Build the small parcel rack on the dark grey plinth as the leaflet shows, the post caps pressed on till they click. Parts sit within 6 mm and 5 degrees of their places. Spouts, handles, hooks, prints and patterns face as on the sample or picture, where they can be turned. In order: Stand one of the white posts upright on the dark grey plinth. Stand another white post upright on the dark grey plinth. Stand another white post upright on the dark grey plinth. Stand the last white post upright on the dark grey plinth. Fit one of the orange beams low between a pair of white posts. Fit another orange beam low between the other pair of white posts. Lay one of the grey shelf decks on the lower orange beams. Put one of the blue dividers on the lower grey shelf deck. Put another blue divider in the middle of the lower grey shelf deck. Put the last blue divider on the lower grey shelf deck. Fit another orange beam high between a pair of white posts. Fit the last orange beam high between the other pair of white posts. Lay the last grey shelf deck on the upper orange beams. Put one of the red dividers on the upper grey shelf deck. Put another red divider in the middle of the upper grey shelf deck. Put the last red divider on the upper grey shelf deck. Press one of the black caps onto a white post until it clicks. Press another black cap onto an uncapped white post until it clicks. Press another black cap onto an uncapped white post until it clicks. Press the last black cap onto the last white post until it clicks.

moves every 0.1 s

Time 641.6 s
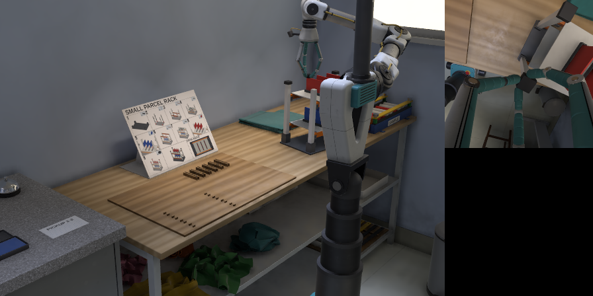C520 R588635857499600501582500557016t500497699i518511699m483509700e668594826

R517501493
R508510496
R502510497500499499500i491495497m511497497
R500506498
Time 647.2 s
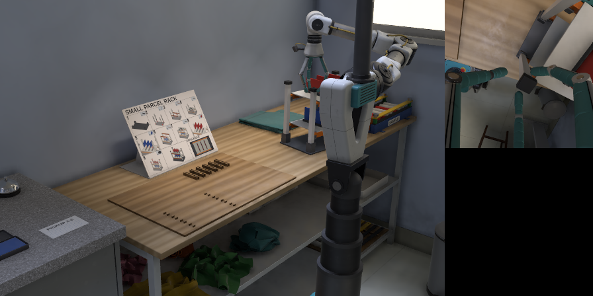C520 R592652857500600500581500559045t500471699i525515699m475514700e675603824

R500494498t500496500i503502500m497502500
R500488498t500490500i508505500m492505500
R498475497t500487500i511506500m489506500
R495463494
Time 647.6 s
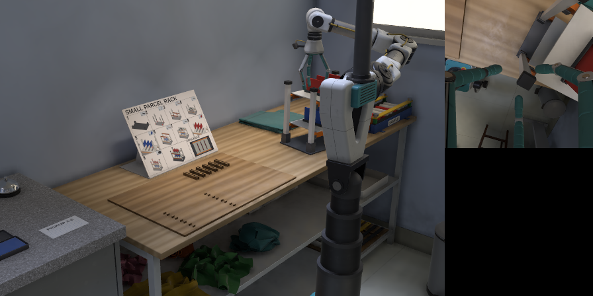C520 R592647856499600500581500559067t500459699i534520699m466520700e674602824

R487454487
R478452480
R469457473
R463465468e474466504
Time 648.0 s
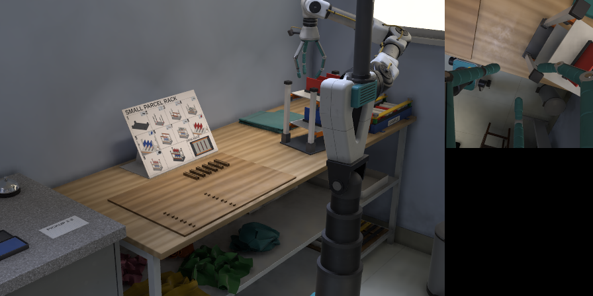C520 R584632850500600500581500559071t500457699i536521699m463521700e668594826

R461473466e474468503
R463478467
R472484474
R480490482
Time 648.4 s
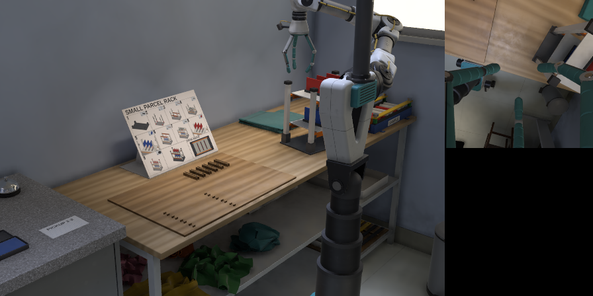C520 R572626841500600501581500559071t500457699i536521699m463521700e659583827

R490495490
R496497495
hold
hold
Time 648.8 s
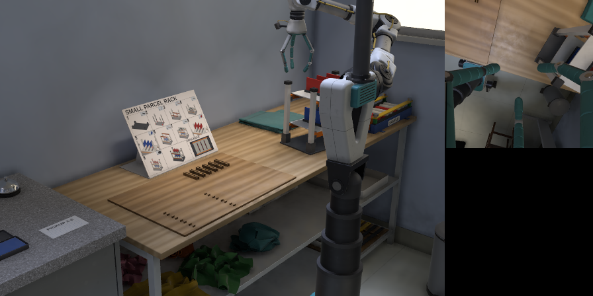C520 R571625839500600500581500559071t500457699i536521699m463521700e657582827

hold
hold
hold
hold
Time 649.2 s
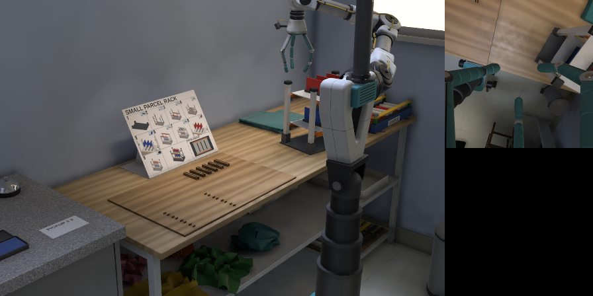C520 R571625839500600500581500559071t500457699i536521699m463521700e657582827

hold
hold
hold
hold
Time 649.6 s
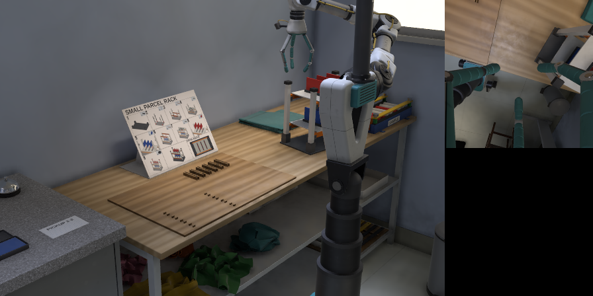C520 R571625839500600500581500559071t500457699i536521699m463521700e657582827

done
